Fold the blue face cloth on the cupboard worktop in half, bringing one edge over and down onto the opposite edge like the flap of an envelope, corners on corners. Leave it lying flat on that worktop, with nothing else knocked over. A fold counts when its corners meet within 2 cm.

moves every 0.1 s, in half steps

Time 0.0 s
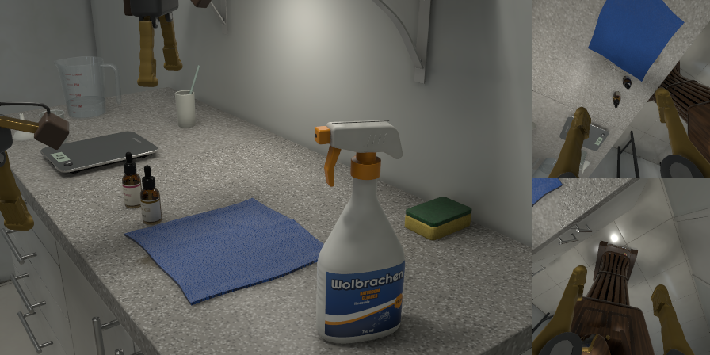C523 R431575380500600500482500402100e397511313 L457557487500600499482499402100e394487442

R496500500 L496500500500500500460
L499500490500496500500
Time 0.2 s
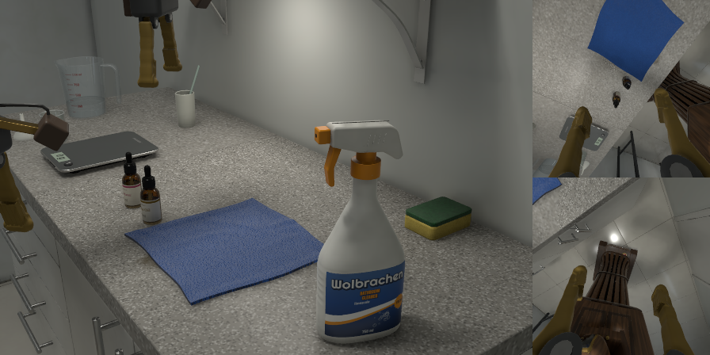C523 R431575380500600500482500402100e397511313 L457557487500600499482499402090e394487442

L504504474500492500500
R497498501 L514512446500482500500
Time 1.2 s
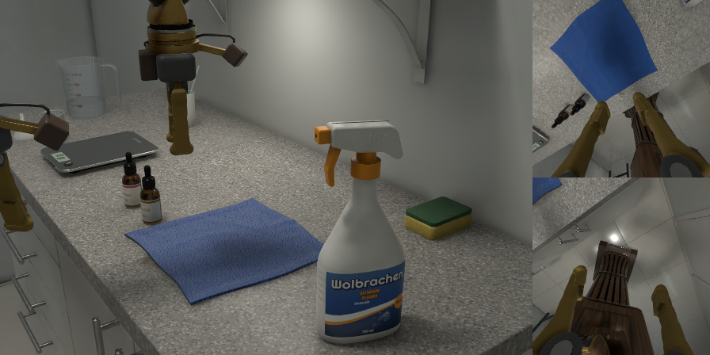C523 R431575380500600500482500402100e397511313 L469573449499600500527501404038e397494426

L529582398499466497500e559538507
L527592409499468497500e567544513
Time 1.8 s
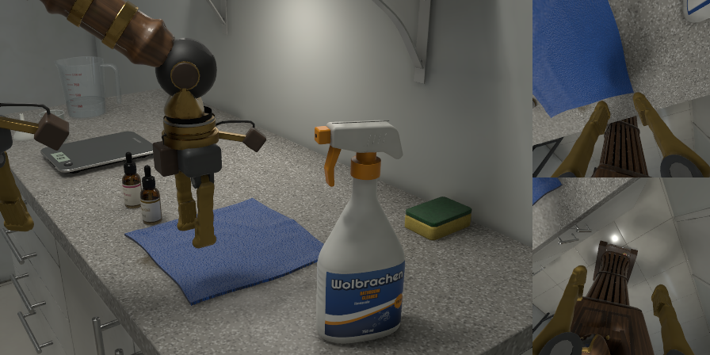C523 R431575380500600500482500402100e397511313 L476598428499600501550501414038e406500427

L508600467
L504584479499494497500
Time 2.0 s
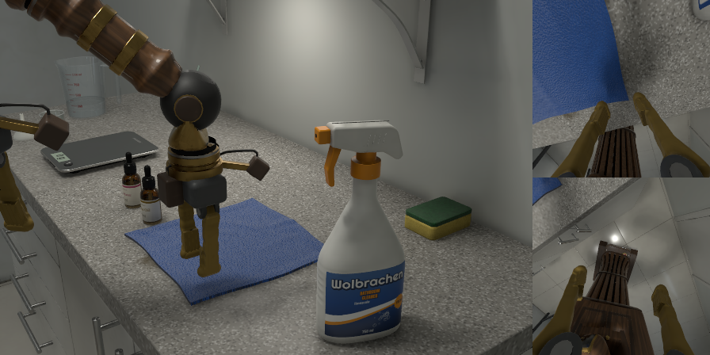C523 R431575380500600500482500402100e397511313 L477606426499600500553501415038e411504427

L501566487
L497542493499498497500
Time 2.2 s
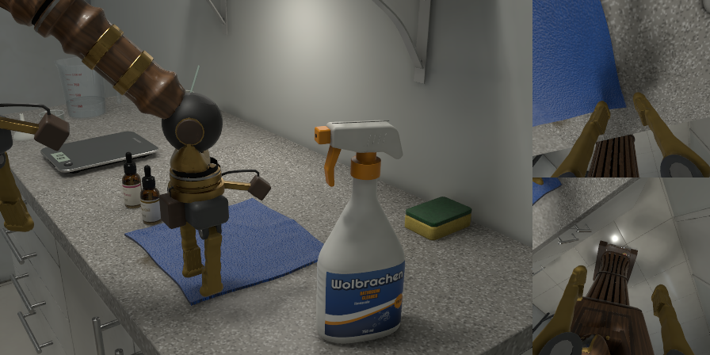C523 R431575380500600500482500402100e397511313 L477612424500600500554501416038e413507426

hold
hold
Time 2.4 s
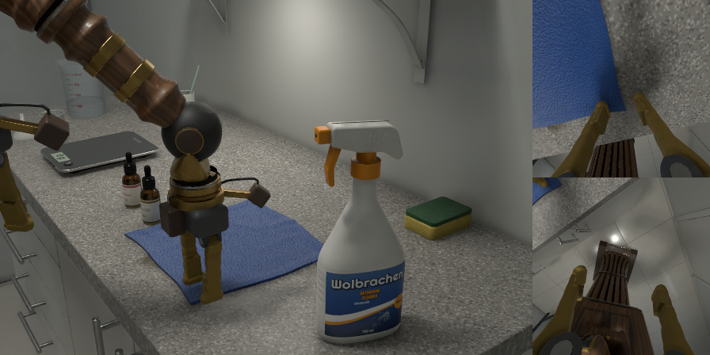C523 R431575380500600500482500402100e397511313 L477614424500600500554500416038e414509426

hold
hold
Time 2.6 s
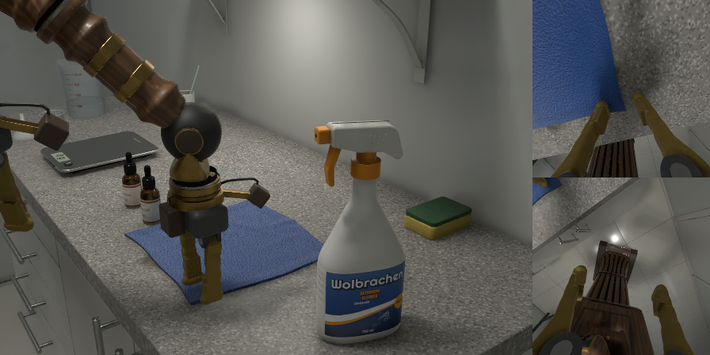C523 R431575380500600500482500402100e397511313 L477614424500600500554500416038e414509426

L497498501
hold
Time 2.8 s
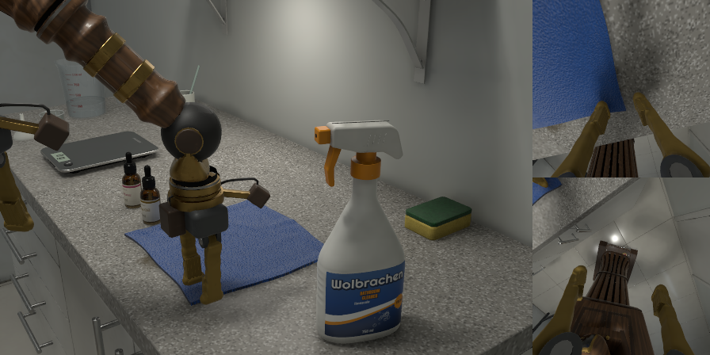C523 R431575380500600500482500402100e397511313 L477614424500600500554500416038e414509426

L496502502
L497506505
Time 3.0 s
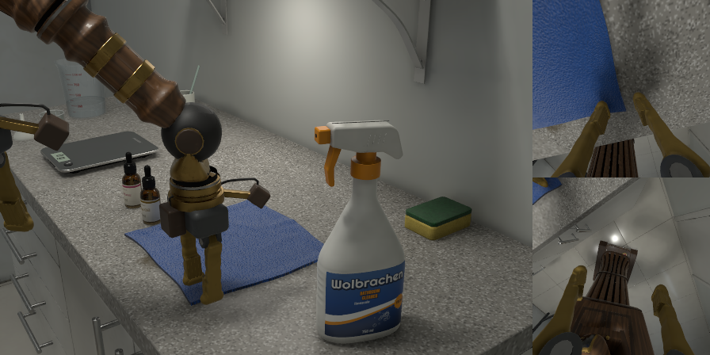C523 R431575380500600500482500402100e397511313 L477614424500600500554500416038e414509426

L496508507
L496508507
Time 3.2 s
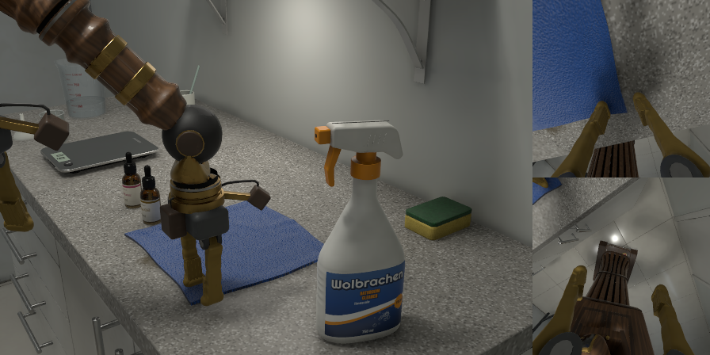C523 R431575380500600500482500402100e397511313 L477615425500600500554500416038e415509426

L494510506
L495512504
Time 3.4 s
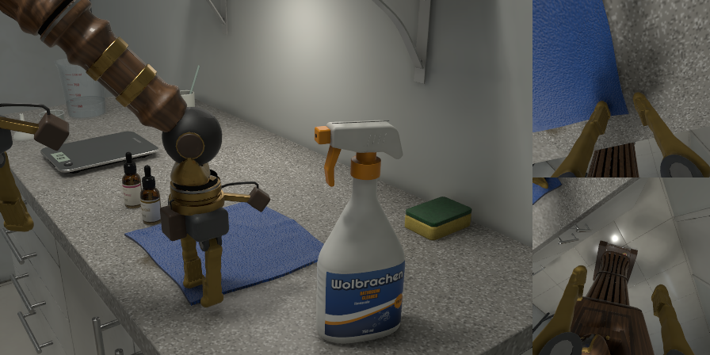C523 R431575380500600500482500402100e397511313 L477616425500600500554500416038e415509426

L496512502
L497512501
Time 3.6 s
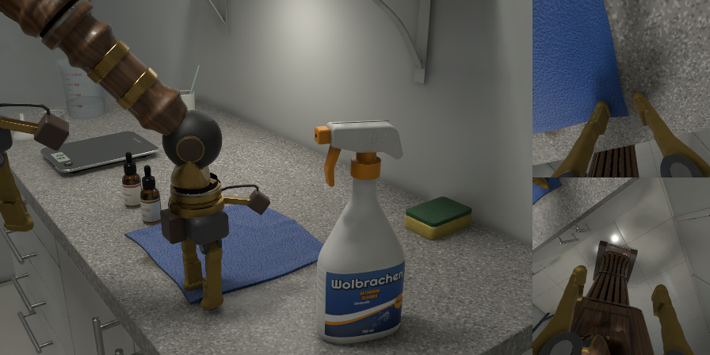C523 R431575380500600500482500402100e397511313 L477617425500600500554500416038e416510426

L497514501
R498500499 L496498500
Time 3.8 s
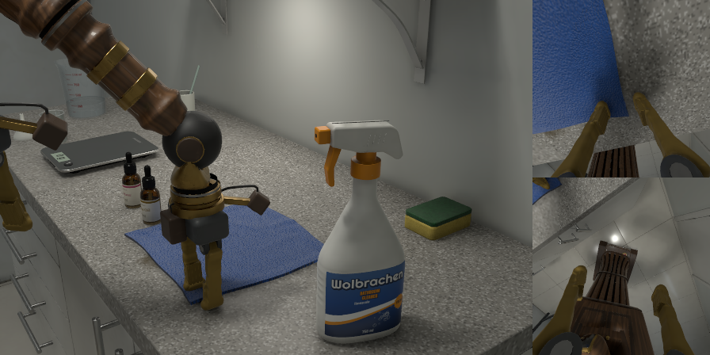C523 R431575380500600500482500402100e397511313 L477617425500600500554500416038e416510426

hold
hold
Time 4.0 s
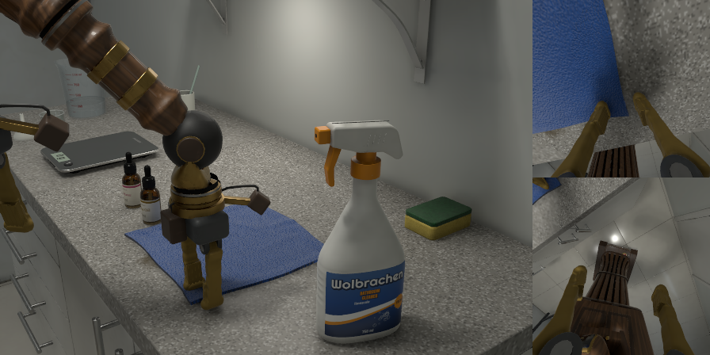C523 R431575380500600500482500402100e397511312 L477617425500600501554501416038e416510426

hold
R495498501
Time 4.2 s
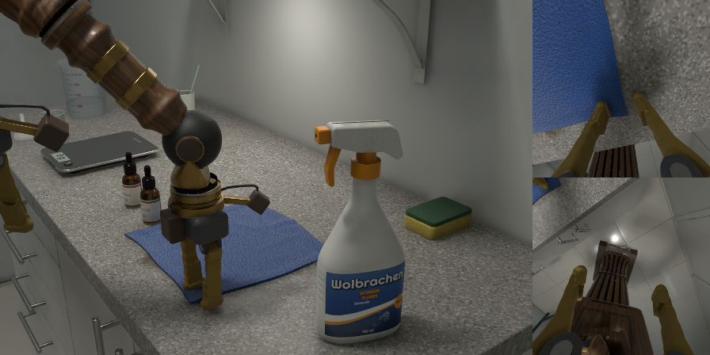C523 R431575380500600500482500402100e397511312 L477616425500600500554500416038e416510426

L497500501
hold
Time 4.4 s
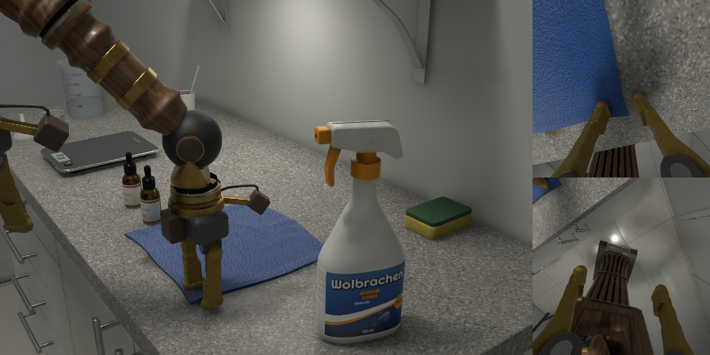C523 R431575380500600500482500402100e397511312 L477617425500600500554500416038e416510426

L496502502
L495504504500500500490
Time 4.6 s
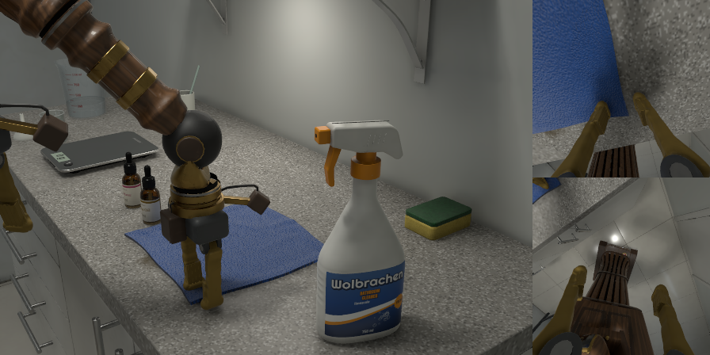C523 R431575380500600500482500402100e397511312 L477617426500600500554500416037e416510426

hold
L495504504500500500485
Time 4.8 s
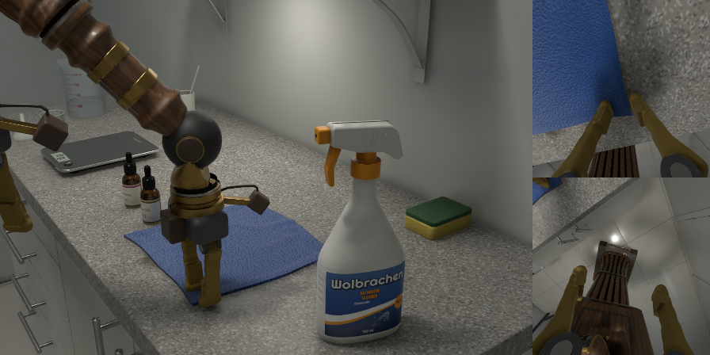C523 R431575380500600500482500402100e397511312 L477617426500600501554500416025e416510426

L493502503
L493502503498500499490
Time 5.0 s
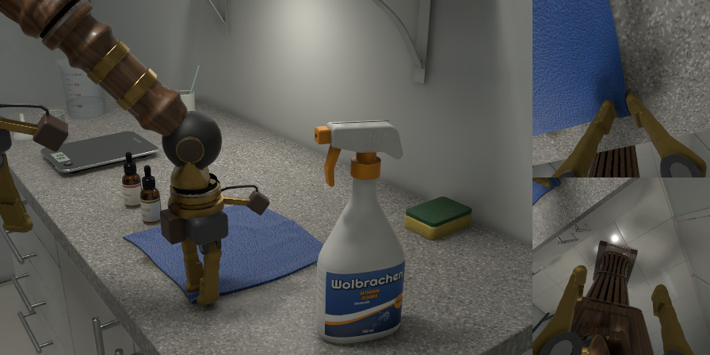C523 R431575380500600500482500402100e397511312 L476617426500600501554501416016e416510426

L492502505
L494502506498500499495
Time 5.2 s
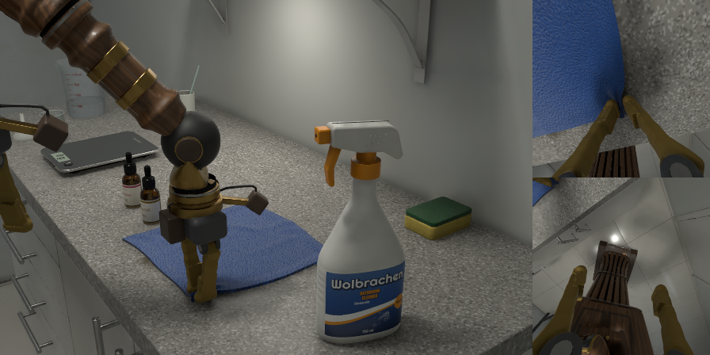C523 R431575380500600500482500402100e397511312 L476617426500600500554500416005e416510427

L494500506
hold
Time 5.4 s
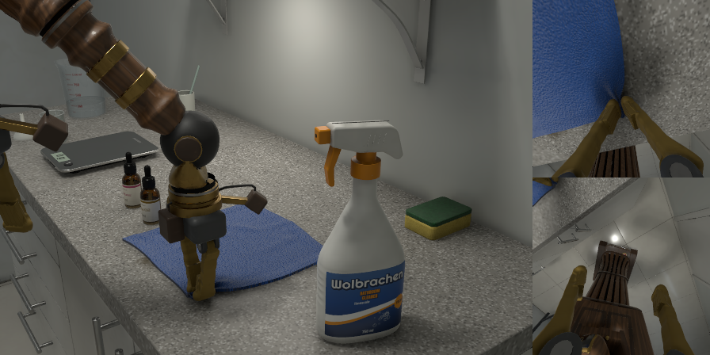C523 R431575380500600500482500402100e397511312 L476617427500600500554500416003e416509427

L495500504
hold
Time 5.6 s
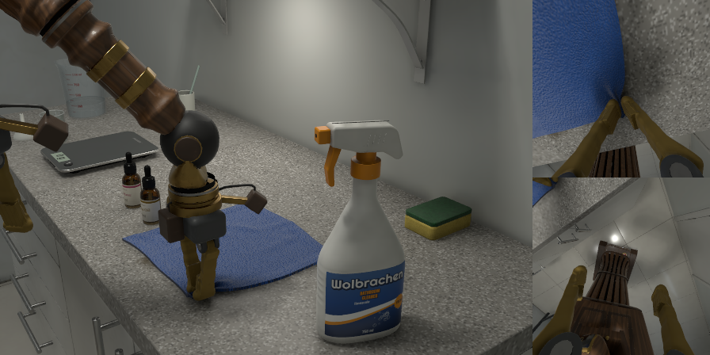C523 R431575380500600500482500402100e397511312 L476617427500600500554500416003e416509427

L495500504500500500490
hold
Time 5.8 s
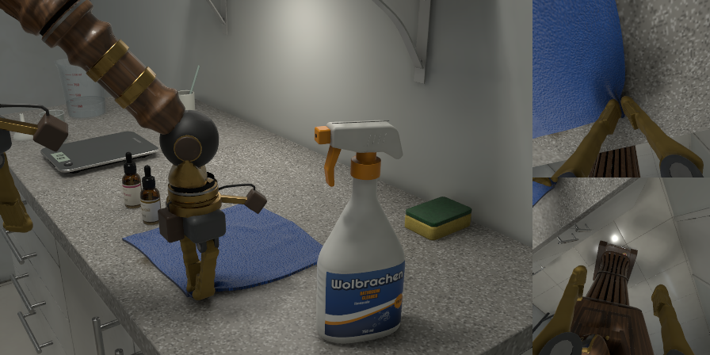C523 R431575380500600500482500402100e397511312 L476617427500600500554500416003e416509428

hold
hold
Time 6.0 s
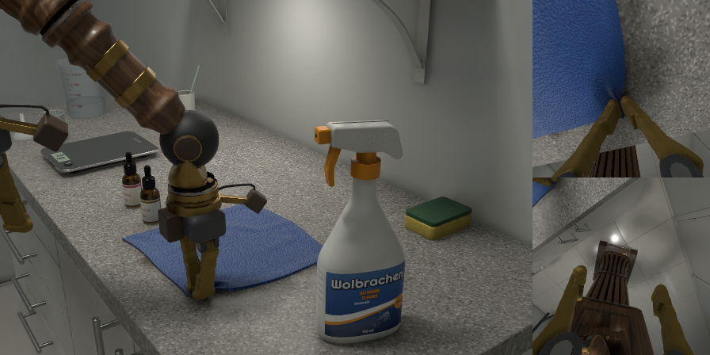C523 R431575380500600500482500402100e397511312 L476617427500600500554500416003e416509428

L491486506498500499500
L488472512497500498500
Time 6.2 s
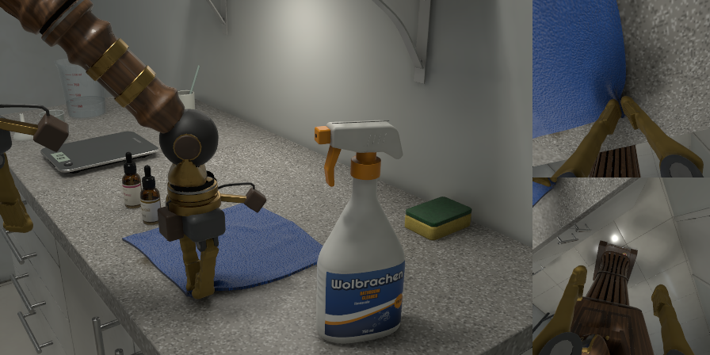C523 R431575380500600500482500402100e397511312 L476617427500600500554499416002e415509428

L484456518495500497500
L481448524493500496500
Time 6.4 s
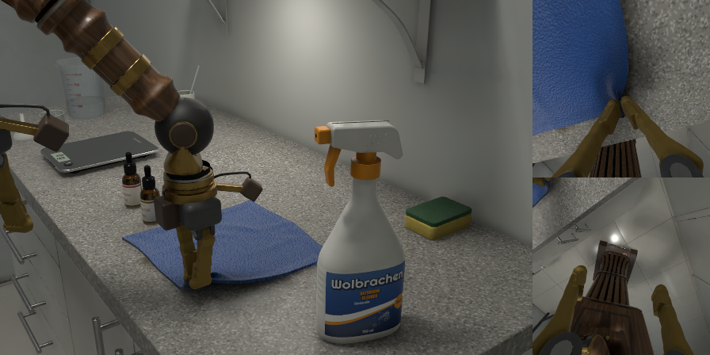C523 R431575380500600500482500402100e397511312 L474613429502600498554497416002e414506430

L478444529491500495500
L475444534491500495500
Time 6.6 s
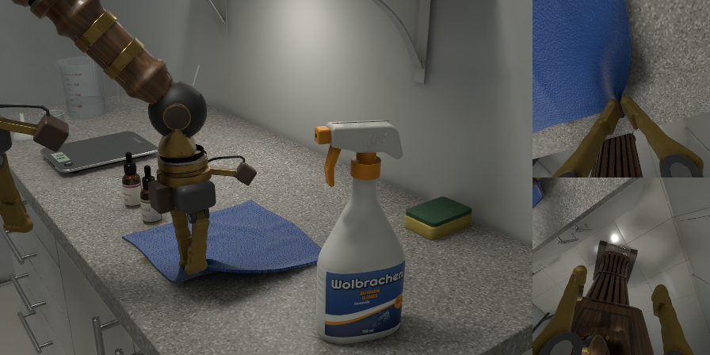C523 R431575380500600500482500402100e397511312 L473608431503600495554494416002e411502432

L471444541490500494500
L467446548490500494500
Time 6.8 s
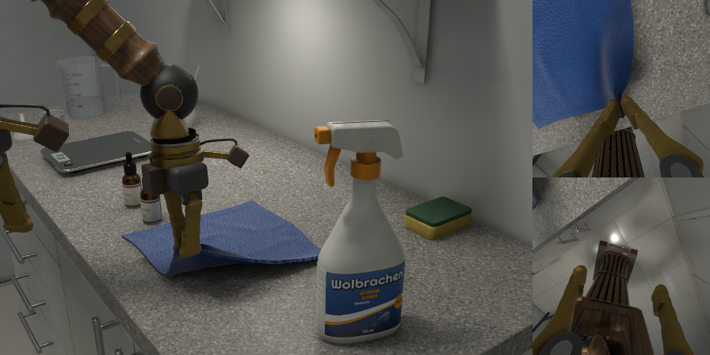C523 R431575380500600500482500402100e397511312 L471604435505600493554491416002e408498436

L461452553488500493500
L455460559487500490500
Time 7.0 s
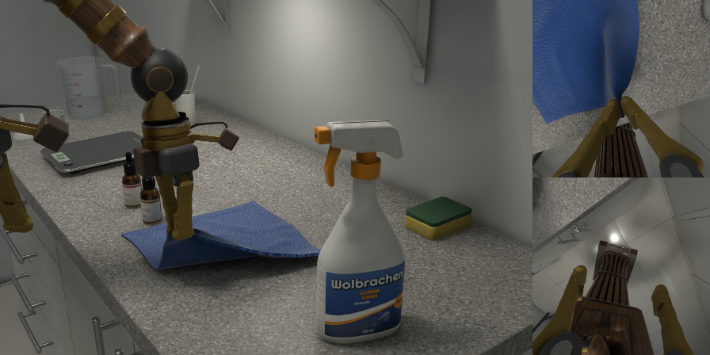C523 R431575380500600500482500402100e397511312 L468600439507599489554487417002e404494442

L449470565487500490500
L448480567488500488500
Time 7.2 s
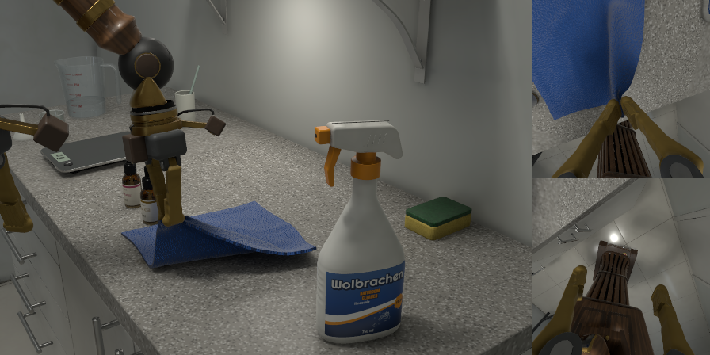C523 R431575380500600500482500402100e397511312 L464598444511598485553482417002e400490449

L446496566491500488500
L449510561494500487500
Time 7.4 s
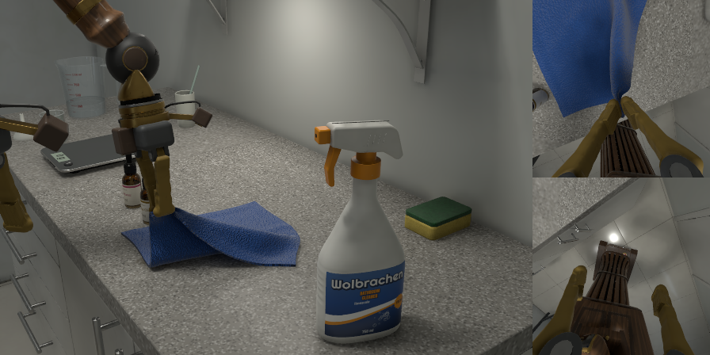C523 R431575380500600500482500402100e397511312 L460597450514597483552478418002e396488456

L458518550496500488500
L468518537
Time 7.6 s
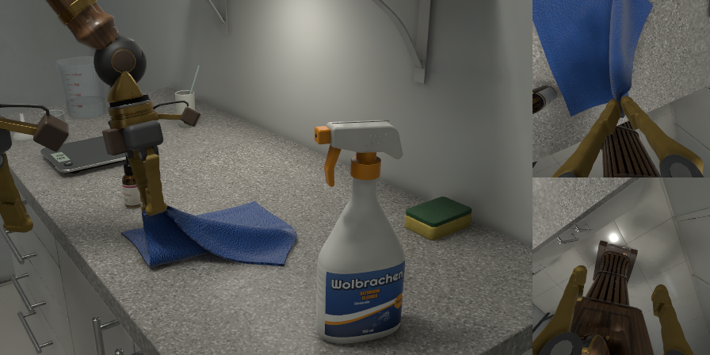C523 R431575380500600500482500402100e397511312 L456599454518597481551475418002e394487463

L479512523499500495500
hold
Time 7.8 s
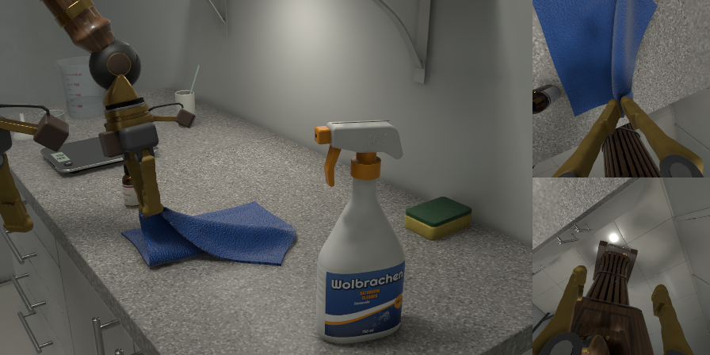C523 R431575380500600500482500402100e397511312 L455600456519596481551474418002e393487466

hold
hold
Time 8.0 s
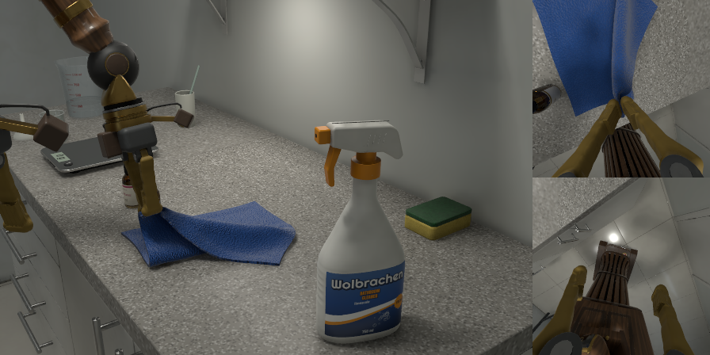C523 R431575380500600500482500402100e397511312 L455600456519596481551473418002e393487467

hold
hold
